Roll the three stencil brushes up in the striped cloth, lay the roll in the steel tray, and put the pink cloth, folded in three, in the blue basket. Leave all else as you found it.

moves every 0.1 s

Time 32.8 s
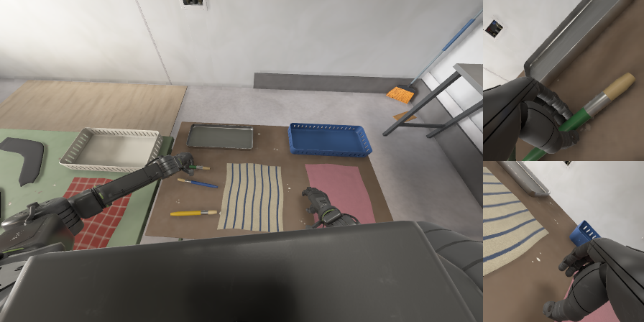C560 R563655294499598517493482598045t512510604i518568606m503568605r490569602l477570591e594594198 L439669342500600502489502401014t513477604i518451606m503449605r489451603l477450592e393594265 E495560

Lm500504500r500500499l500505500
L500498499m500505500r500499499l500505500
L500489499m500505500
L501479500t500494499i500503499m500500499r500501500l500501500e491488503
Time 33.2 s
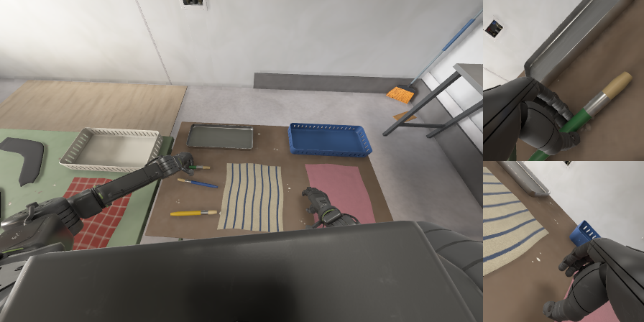C560 R563655294499598517493482598045t512510604i518568606m503568605r490569602l477570591e594594197 L439668341500600502489502401014t513479605i518451606m503453606r489451602l477456592e393594264 E495560

L500473500t501486497i500506498m500501499e489485503
L500474499t501480495i499509497m500502498
L500482499t502482494i499510496m500505497r500502499
Lt501482494i499512496m500507497l500501500
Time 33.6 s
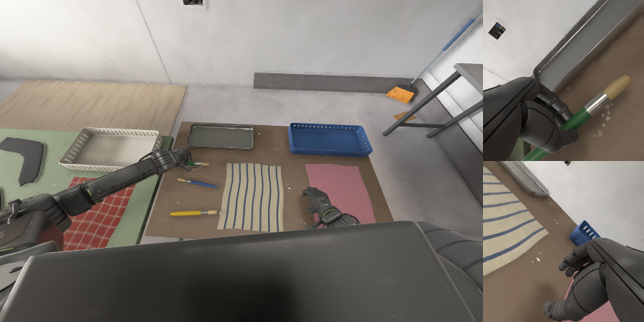C560 R563654294499598517493482598045t512510604i518568606m503568605r490569602l477570591e594594197 L439660342500600502489502401011t513475604i517451606m503452605r489452602l477456592e389589265 E495560

hold
hold
hold
L512499493
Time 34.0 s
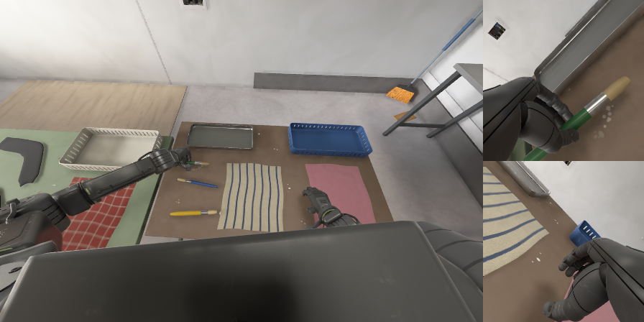C560 R563654294499598517493482598045t512510604i518568606m503568605r490569602l477570591e594594197 L439659342500600502489502401011t513476604i517451606m503453605r489453601l477457592e389589265 E495560

L526499485
L543499476501499500500
L555499470
L562499466502499499500
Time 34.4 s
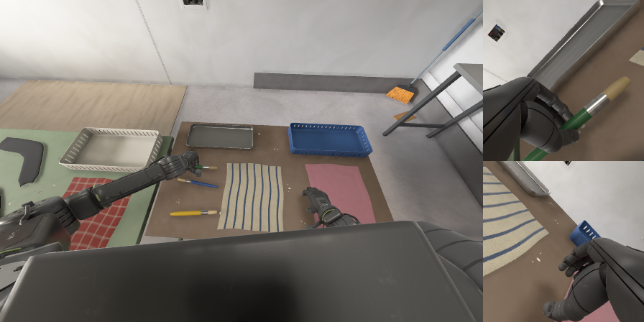C560 R563654294499598517493483598045t512510604i518568606m503568605r490569602l477570591e594594197 L452659335500600503490503401011t513476604i517451606m503452605r489453601l477457592e393594265 E495560

L564499465502499499500e529529501
L565499465502499499500e533529502
L565499465502499500500e538530502
L565500464502499500500e543530501
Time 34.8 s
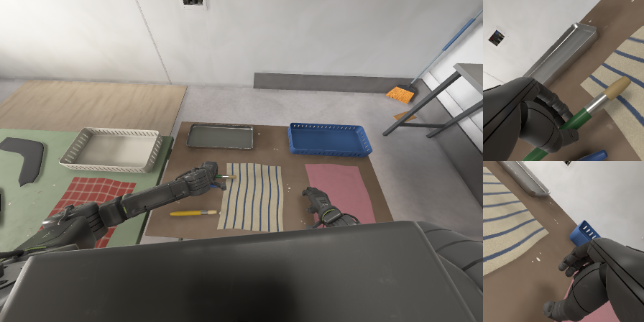C560 R563654294499598517493482598045t512510604i518568606m503568605r490569602l477570591e594594198 L474659323500600505491505401011t513476604i517451606m503452605r489453601l477457592e404604265 E495560

L565500464e547529499
L565499465502499499500e553533487
L563500466e564542458
L559506467502499499500e569541441
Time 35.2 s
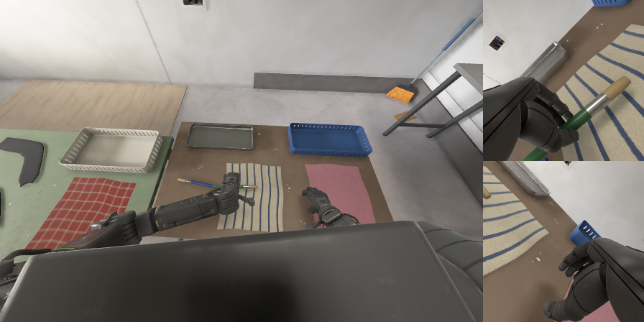C560 R563655294499598517493483598045t512510604i518568606m503568605r490569602l477570591e594594197 L497659311501600507492507401011t513476604i517451606m503452605r489453601l477457592e422616260 E495560

L552514469e566531438
L536523477t500482494i500512495r501500500e549517452
L520527487
L507522495
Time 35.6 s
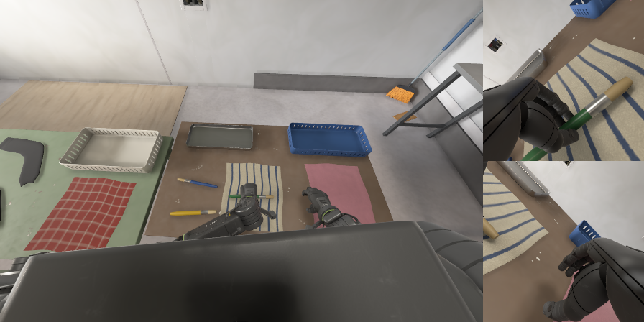C560 R563655294498598518493482598045t512510604i518568606m503568605r490569602l477570591e593594198 L511665303500600508493508401011t512476604i518452606m503452605r490452602l477457592e440624243 E495560

L501512499501500500500
hold
hold
hold
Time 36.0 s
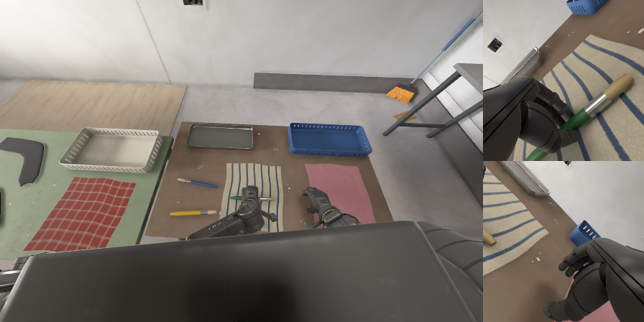C560 R563655294498598517493482598045t512510604i518568606m503568605r490569602l477570591e594594198 L512668303500600509493509401011t512476604i518452605m503452606r490452602l477457592e441624242 E495560

hold
Lm501507496
L498500501
hold
L498500501
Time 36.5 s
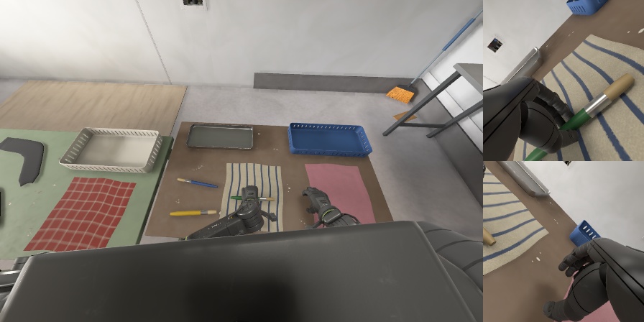C560 R563655294498598518493482598045t512510604i518568606m503568605r490569602l477570591e594594198 L512668303501600509493509401011t512476604i518453605m503452605r490452602l477457592e441624242 E495560

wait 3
L499499500t501490497i499506498m501504498
L499497500t500499500i500501500m500501500r499500500
L499496499t500501500i500499500m500499500r500499500l500499500
L499493499t500501500i500498500m500498500r500498500l500498500
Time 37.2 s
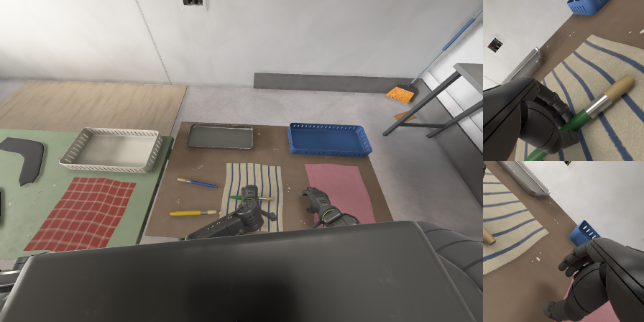C560 R563655294498598518493482598045t512510604i518568606m503568605r490569602l477570591e593594198 L511668303500600509493509401014t512478605i518452606m503452606r490452602l477456592e441624242 E495560

L497484499t500501500i500498500m500497500r501497500l500497500e501500496
L492475498t500502500i500497500m500497500r500497500l500496500e502501485
L475475493499498500500t500506500i500491500m500491500r500491500l499490500e494501469
L456482488498497500500t501510500i500486500m500487500r500488500l500484501e481498458
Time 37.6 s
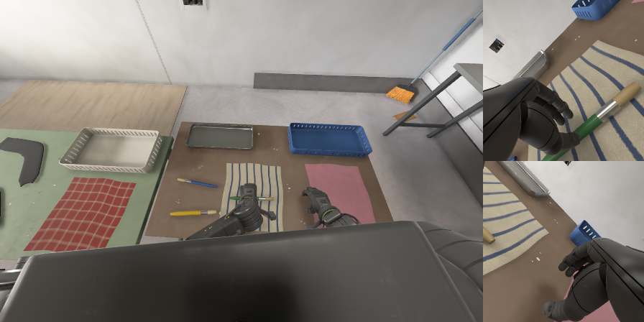C560 R563655294498598517493482598045t512510604i518568606m503568605r490569602l477570591e593594198 L509661302501600509494509401021t512481605i518447606m503447605r490447602l477451592e440625237 E495560

L440491484498497500500t501508500i500487500m500488500l500482500e473494448
R499499499 L433497483498497500500t501503500r500492500e471489443
L430500482498497501500i499497500l501494499e468485447
L430500482498496501500
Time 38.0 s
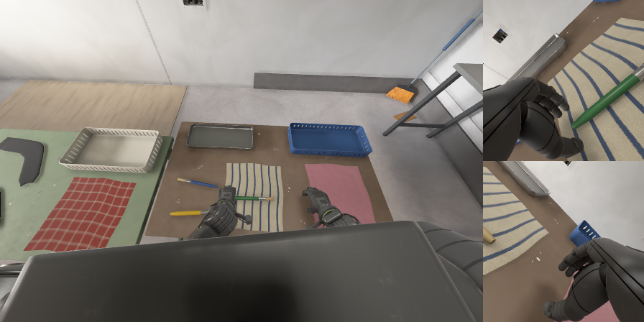C560 R563654294498598518493482598045t512510604i518568606m503568605r490569602l477570591e594593198 L488659297501600506497506400040t513487605i518434606m503435606r490435602l477433592e431622220 E495560

L430500482498496501500l500499500
L431500482498496501500
L433501483498496501500
L438502484498497501500
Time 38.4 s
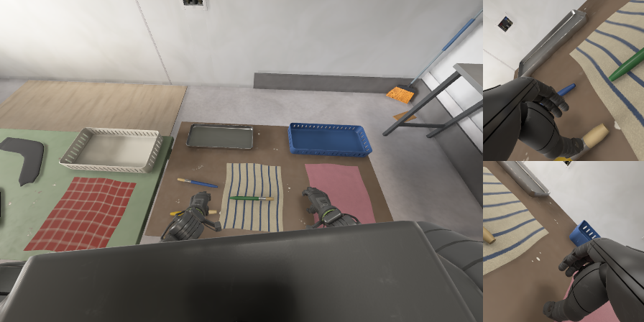C560 R563654294498598518493482598045t512510604i518568606m503568605r490569602l477570591e594593198 L464659291500600503502503400040t513487605i517434606m503435606r490434602l477432592e413612210 E495560

L453509488e463472490
L471515493e478483495
L487514497e492493499
hold
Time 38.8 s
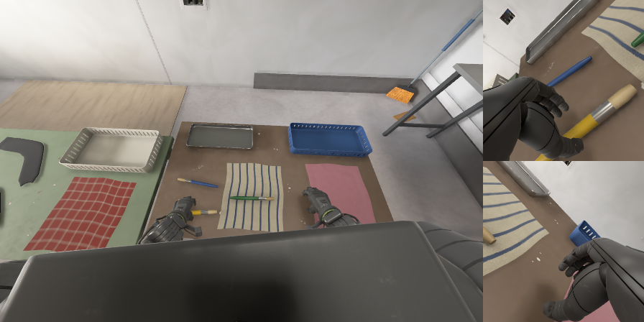C560 R563654294499598518493482598045t512510604i518568606m503568605r490569602l477570591e594593198 L451662287500600502503502400040t513487605i517434606m503435606r490434602l477432592e403605207 E495560

hold
L500500500500499500500
hold
hold
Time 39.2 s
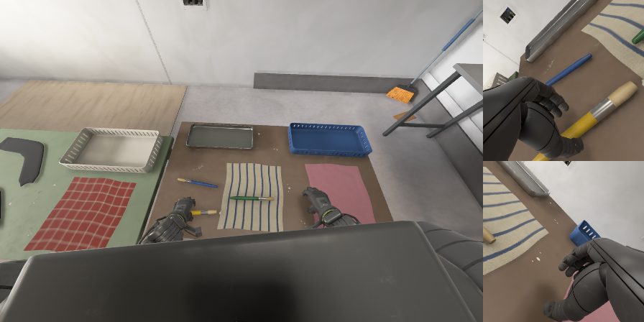C560 R563654294499598518493482598045t512510604i518568606m503568605r490569602l477570591e594593198 L451663287500600502504502400040t513487605i517434606m503435606r490434602l477432592e403605207 E495560

L500500500
hold
hold
L501500500
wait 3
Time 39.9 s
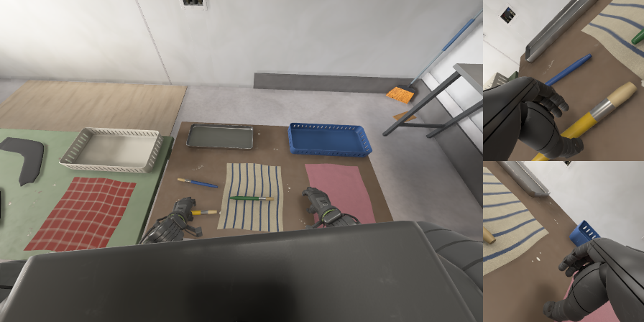C560 R563654294499598518493482598045t512510604i518568606m503568605r490569602l477570591e594593198 L451663287500600502504502400040t513487605i517434606m503435606r490434602l477432592e404605207 E495560

L500506500t500497500i500504500m500503500r499503500l500503500
L500512500t500495500i500506500m500506500r499505500l500505500
L500516500t500495500i500506500l500505500
L500515500t500495500i500506500m500506500r500505500l500505500
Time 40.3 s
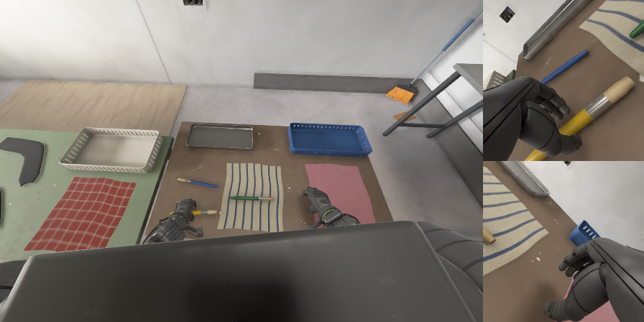C560 R563654294499598518493482598045t512510604i518568606m503568605r490569602l477570591e594593198 L451667287500600502504502400029t513482605i517440606m503440606r489439602l477437592e405606207 E495560

L500510500t500495500i500506500m500506500r500505500l500505500
Lt500495500i500506500m500506500r500505500l500505500
Lt500495500i500507500m500506500r500505500l500505500
Lt500495500i500507500m500506500r500505500l500505500
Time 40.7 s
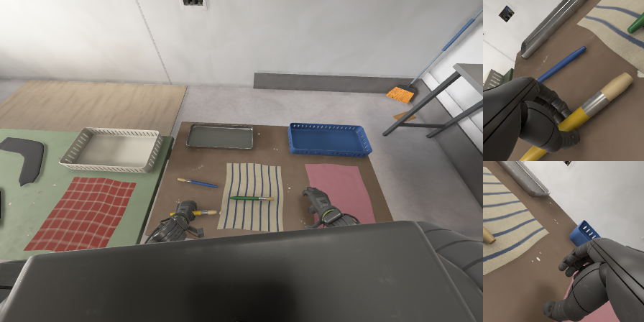C560 R563654294499598518493482598045t512510604i518568606m503568605r490569602l477570591e594593198 L451669287500600502504502400016t513477605i517448606m503448606r489445602l477444592e406606206 E495560

Lt500495500i500507500m500506500r500505500l500505500
Lt500496499i500503499m500501499r500506500l500507500
Lt500489496i500506497m500502498r500508500l500508500
Lt501482494i500508496m501503498
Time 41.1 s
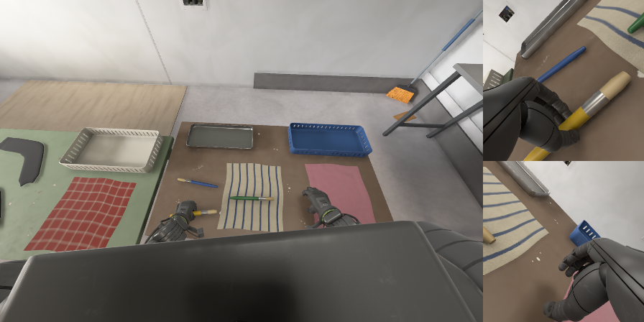C560 R563654294499598518493482598045t512510604i518568606m503568605r490569602l477570591e594593198 L451669287500600502504502400014t513476605i518450606m503450605r489451603l476452592e406606206 E495560

Lt501480493i499510496m501504498r501503499
L500498500i499511496m500504498r501504499
L500489500
L500479500t500482494
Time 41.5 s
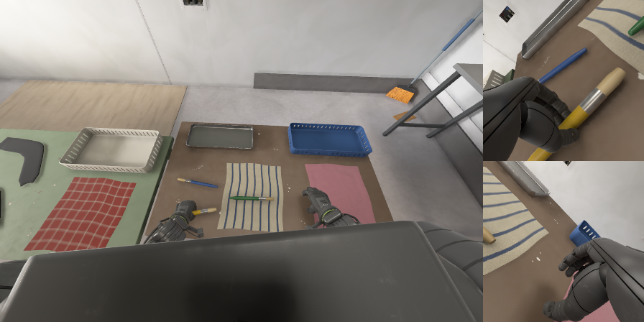C560 R563654294499598518493482598045t512510604i518568606m503568605r490569602l477570591e594593198 L451667287500600502504502400013t514475604i517449605m503450605r489452603l477454592e405606206 E495560

L500474500r501504498
L500475500
L500483500
hold
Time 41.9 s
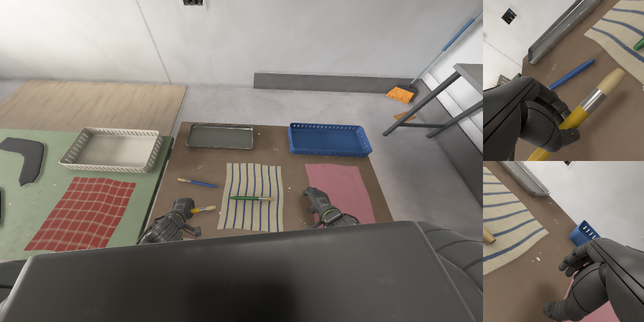C560 R563654294499598518493482598045t512510604i518568606m503568605r490569602l477570591e594593198 L451659287500600502504502400013t514475604i517449605m503450605r490453602l477454592e403604206 E495560

L500497500
hold
hold
L511500502500502500500
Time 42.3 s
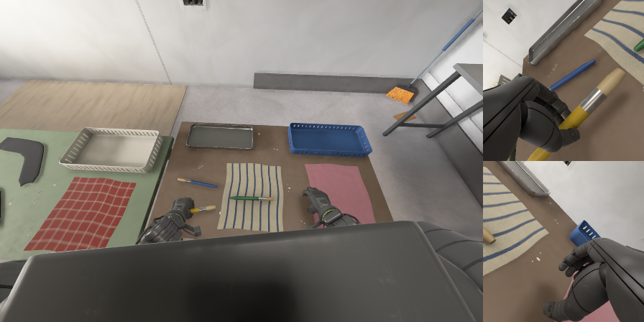C560 R563654294499598518493482598045t512510604i518568606m503568605r490569602l477570591e594593198 L451659287500600502504502400013t514475604i517449605m503450605r490453602l477454592e403604206 E495560

L525500504501503500500e516515507
L542500506501504500500e529524509
L554500507502505501500t498482494m501503499e539528511
L561500507502507500500
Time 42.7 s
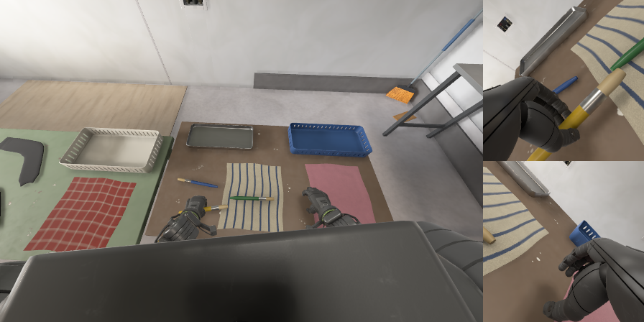C560 R563654294499598518493482598045t512510604i518568606m503568605r490569602l477570591e594594198 L466659289499600504499504400013t514475604i517449605m503450605r490452603l477454592e412611209 E495560

L565499508502507500500
L565499508502507500500
L566499508502507500500
L566500507502507500500
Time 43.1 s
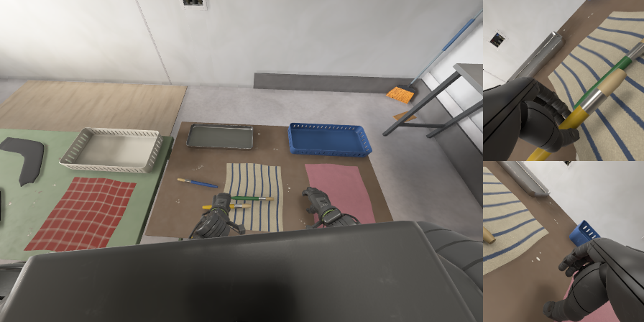C560 R563655294499598518493482598045t512510604i518568606m503568605r490569602l477570591e594594198 L489659292499600506491506401013t514475604i517449605m504450605r490452603l477454592e429620214 E495560

L565501507502508500500e546513519
L559509507502507500500e540509519
L550518506502506500500e532506517
L532524504
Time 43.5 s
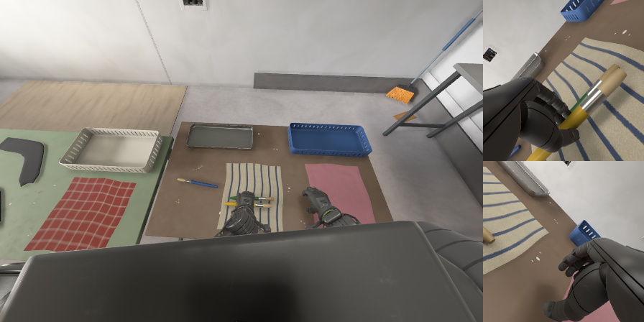C560 R563655294498598518493482598045t512510604i518568606m503568605r490569602l477570591e593593198 L509663294498600508483508402013t514475604i517449605m504450605r490452603l477454592e444624220 E495560

L516525502501502499500
L504518500
hold
hold
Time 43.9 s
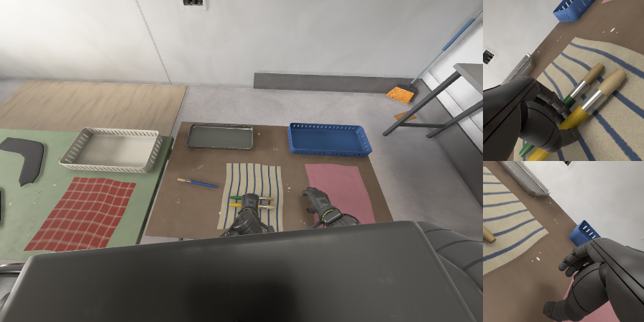C560 R563655294498598518493482598045t512510604i518568606m503568605r490569602l477570591e594594198 L511668295499600509482509402013t514475604i517449605m504450605r490452603l477454592e447624222 E495560

L499501500
Lt498482494m500502499r500504498
Lt498486496i500508498m500502500r500503498
L499499500t499495499i500503499m500501500r500501500
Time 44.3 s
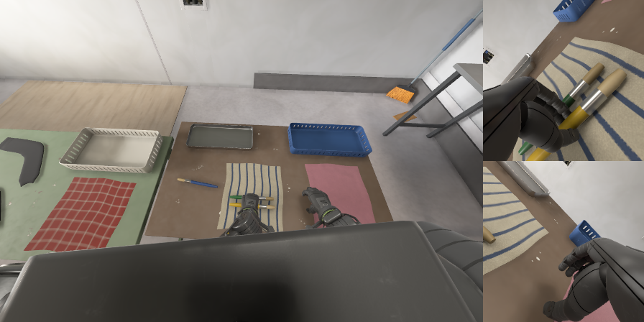C560 R563655294498598518493482598045t512510604i518568606m503568605r490569602l477570591e593593198 L511669295499600509482509402013t514476604i517449606m504450605r489452602l477454592e447624222 E495560

L499497500t500501500i500499500m500499500r501500500l500499500
L499496500t500501500r501499500l500498500
L499493500t500501500i500498500m500498500r500498500l500497500
L497484501t500502500i500498500m500497500r500497500l500497500
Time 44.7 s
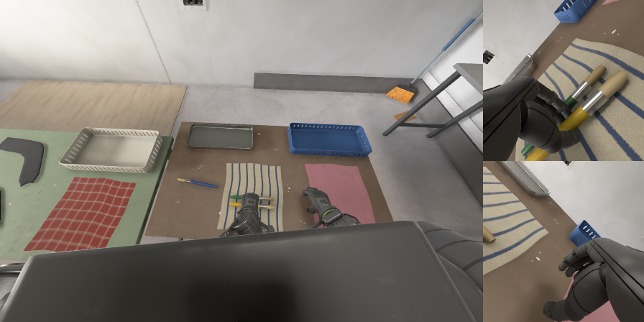C560 R563655294498598518493482598045t512510604i518568606m503568605r490569602l477570591e594593198 L511667295499600509482509402017t514478605i517447606m504448605r490450603l477452592e447624221 E495560

L491475503t500505500i500493500m500493500r500493500l500494500
L473475511499500500500t499509500i500489500m500489500r500490500l500484500
L454482519498500500500t499506500
L440491526498500500500r500492500e455498514
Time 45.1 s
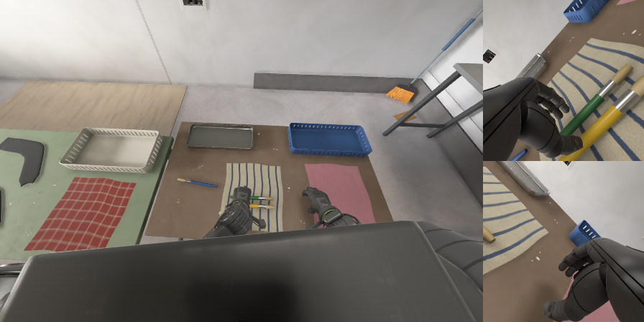C560 R563655294498598518493482598045t512510604i518568606m503568605r490569602l477570591e593593198 L501659299499600508482507402035t513485605i517437606m504437605r490440603l476437592e442624222 E495560

L434497528498500500500l500496500
L433499529498500500500
L432500529498500500500
L433499529498500500500
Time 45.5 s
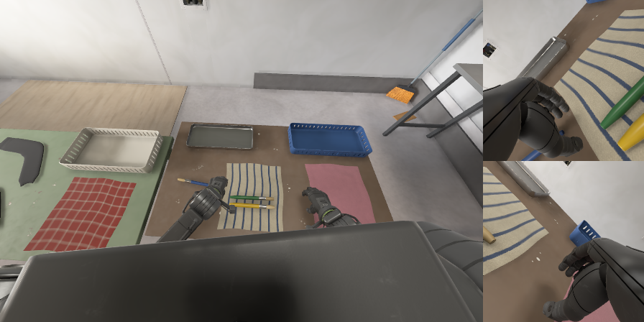C560 R563655294498598518493482598045t512510604i518568606m503568605r490569602l477570591e594593198 L478659309500600505481505402037t513486605i517436606m504437605r490436603l476434592e425621227 E495560

L433499528498501500500t500499500
L434499528498500500500
L438501526498500500500
L453508520
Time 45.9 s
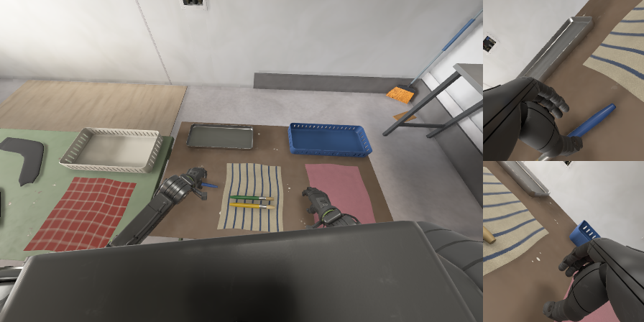C560 R563655294499598518493482598045t512510604i518568606m503568605r490569602l477570591e594593198 L456659318500600502481502402036t513485605i517436606m504437605r490436603l476434592e409615233 E495560

L470515512499500500500
L487513505
L495507501
hold
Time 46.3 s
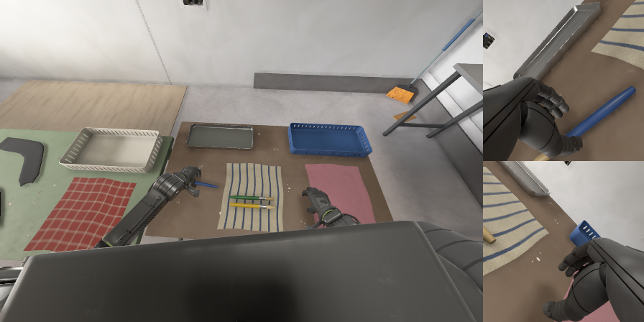C560 R563655294499598518493482598045t512510604i518568606m503568605r490569602l477570591e594593198 L451663320500600502481502402036t513485605i517436606m504437605r490436603l476434592e405613234 E495560

hold
hold
L500507500t500494500i500506500m500505500r500506499l501504500
L500513500500501500500
L500516500t500495500i500507500m500505500r500506500l500504500
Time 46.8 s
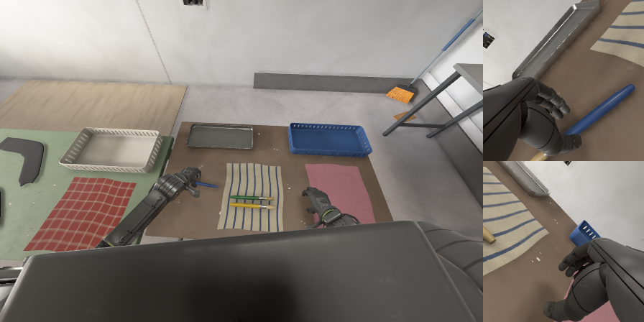C560 R563655294499598518493482598045t512510604i518568606m503568605r490569602l477570591e594593198 L451665320500600502481502402028t513481605i517440606m504440605r490440602l477437592e406613234 E495560

L499514500t500495500i500507500m500505500r500505500l500504500
L499510499t500495500i500507500m500505500r500505500l500504500
Lt500495500i500507500m500505500r500505500l500505500
Lt500495500i500507500m500505500r500505500l500505500
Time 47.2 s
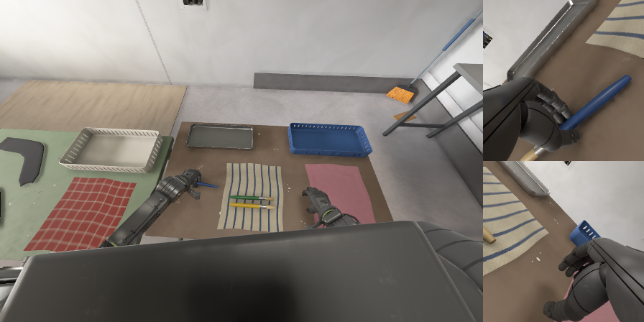C560 R563655294499598518493482598045t512510604i518568606m503568605r490569602l477570591e594593198 L451669320500600502480502402015t513475605i517448606m504446605r490446602l477442592e407614234 E495560

Lt500495500i500507500m500505500r500505500l500506500
Lt500499500i500502499m500505500r500505500l500506500
Lm500505500r500505500l500506500
Lt500492498i500507498m500501499r500501500l500508500
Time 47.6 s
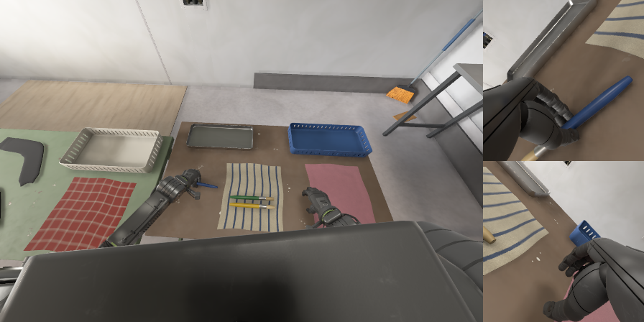C560 R563655294499598518493482598045t512510604i518568606m503568605r490569602l477570591e594593198 L451669320500600502480502402012t513476605i517451606m504451606r490452603l477450592e407614234 E495560

Lt501484495i500510497m500501498r500501499l500508500
Lt502478492i500513496m500503498r500503499
L500498500t502477492i499513495m500504498r500503499
L500489500t502479492
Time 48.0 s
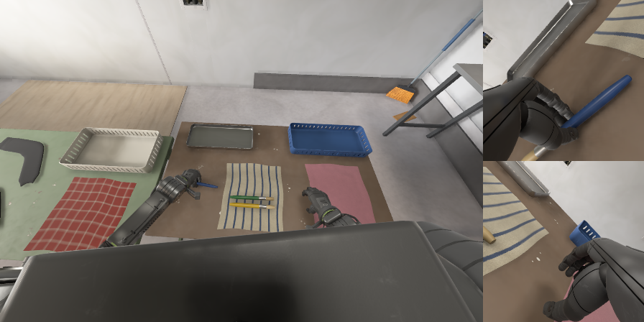C560 R563655294499598518493482598045t512510604i518568606m503568605r490569602l477570591e594593198 L451669320500600502480502402009t513474605i519452606m503451605r489451603l477457592e407614234 E495560

L500479500i498514495e491495503
L500473500r501503499
L500474500
L500482500
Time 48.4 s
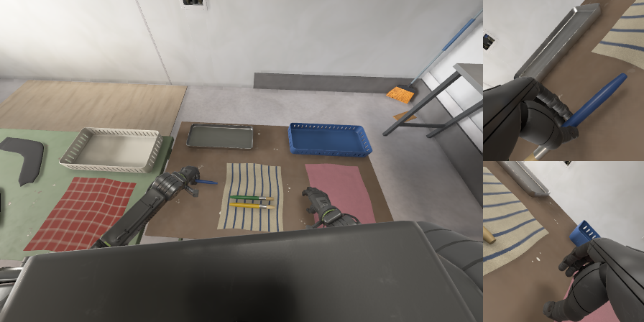C560 R563654294499598518493482598045t512510604i518568606m503568605r490569602l477570591e594593198 L451661320500600502480502402009t514473605i517451607m503451605r490452602l477458592e404612235 E495560

L500491500t500481493i499516494
hold
hold
hold
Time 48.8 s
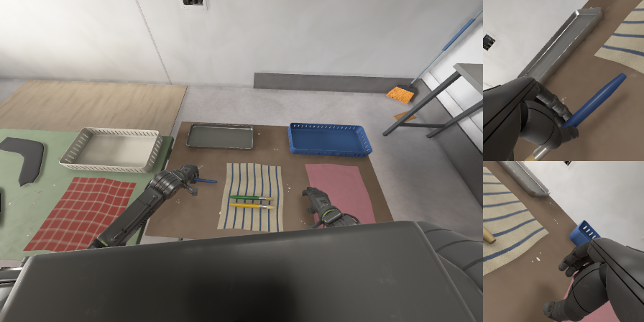C560 R563654294499598518493482598045t512510604i518568606m503568605r490569602l477570591e594593198 L451659320500600502480502402009t514473605i517451607m503451605r490452602l477458592e403611235 E495560

L512500498
L526500495501499500500
L543500493
L555499491502498500500
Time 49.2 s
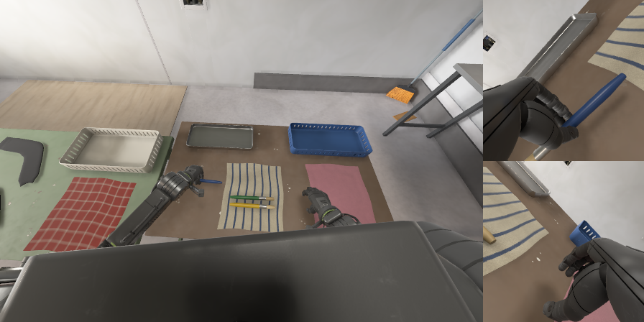C560 R563654294499598517493482598045t512510604i518568606m503568605r490569602l477570591e594593198 L458659319500600502481502402009t514473605i517451607m503451605r490452602l477458592e409615235 E495560

L563499490502498500500
L566499489503498499500
L567499489502498499500
L567499489502498499500t499481493r500503499
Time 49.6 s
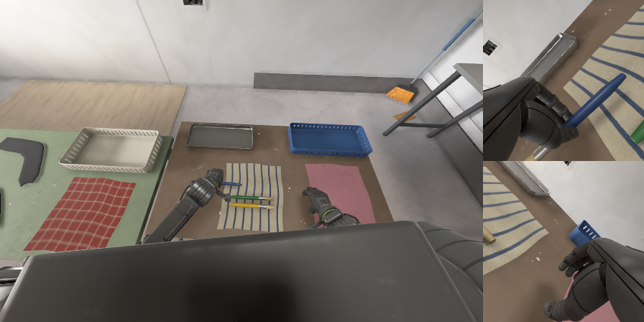C560 R563654294499598517493482598045t512510604i518568606m503568605r490569602l477570591e594593198 L480659316500600505483505402009t514473605i517451607m503451605r490452602l477458592e426622234 E495560

L567499489502498499500e554510501
L566501489503498500500e552506501
L561509490503498500500e547503501
L552518491502498499500
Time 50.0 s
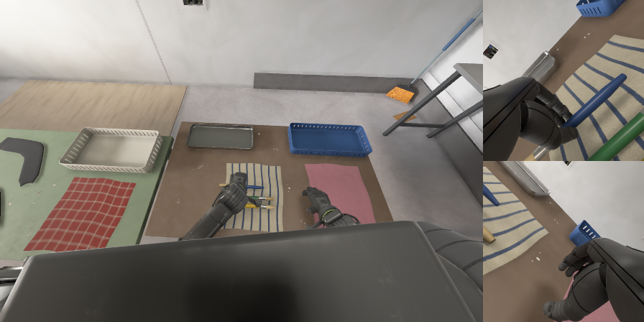C560 R563654294499598517493482598045t512510604i518568606m503568605r490569602l477570591e594593198 L503660312500600508486508401009t513473605i517451607m503451605r490452602l477458592e444625234 E495560

L534524494501499499500
L517525496
L505518498
hold
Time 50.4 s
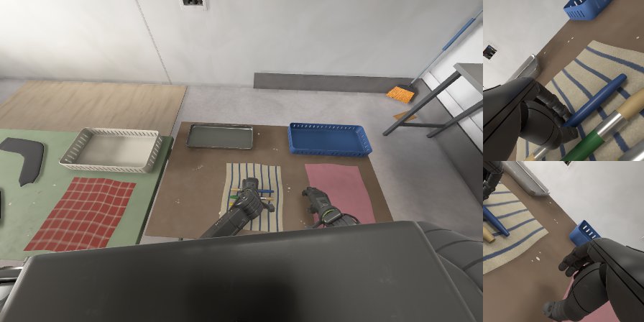C560 R563654294498598518493482598045t512510604i518568606m503568605r490569602l477570591e593593198 L512668311500600509487509401009t513473605i517451607m503451605r490452602l477458592e451625234 E495560

hold
hold
hold
Lt502480492m500505498
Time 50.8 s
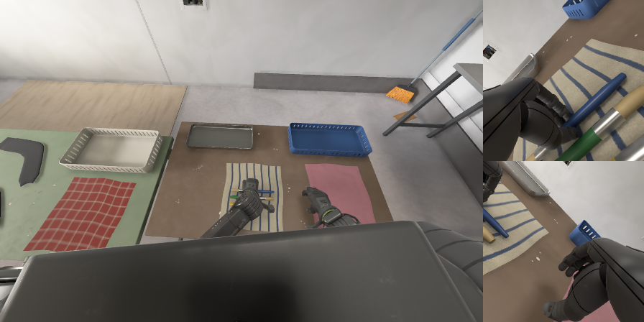C560 R563654294498598518493482598045t512510604i518568606m503568605r490569602l477570591e593593198 L512669311501600509487509401009t513473605i517451607m503451605r490452602l477458592e451625234 E495560

L498500500
hold
L498499500
hold
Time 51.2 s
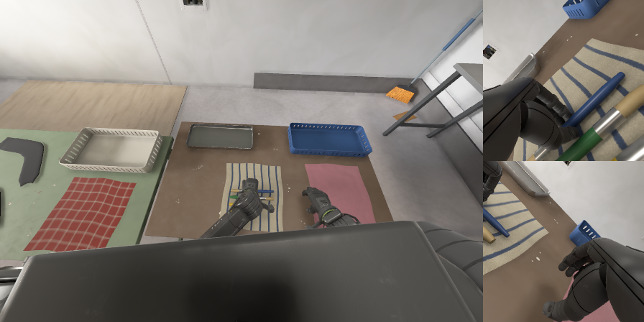C560 R563654294498598518493482598045t512510604i518568606m503568605r490569602l477570591e594593198 L512669311501600509487509401009t514473604i516451607m503451605r490453602l477458592e451625234 E495560

hold
hold
R488501493498502500500 L499499500t501483495i500512496m501502499r500500499l499498500
R476503485496503500500 L499498500t500496498i501500499m500493500r500495500l498490501
R460506475493506500500 L499496499t499511500i501484500m500486500r499486501l499478501
